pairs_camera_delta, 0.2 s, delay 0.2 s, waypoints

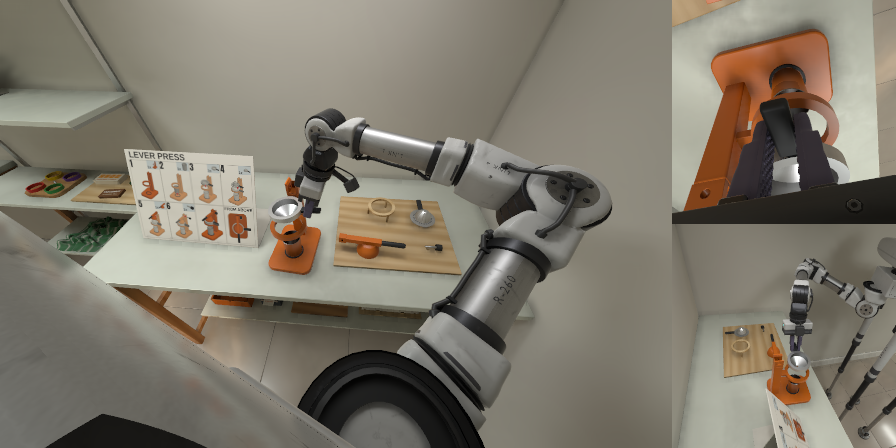R -71 -37 592, -24 63 74, -17 72 -67, 17. Camera 622, 0 -68 -73

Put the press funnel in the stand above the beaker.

position x=-1 y=+13 z=+13 rotation rx=+0.0 ry=-0.1 rz=+0.1 grip=-17
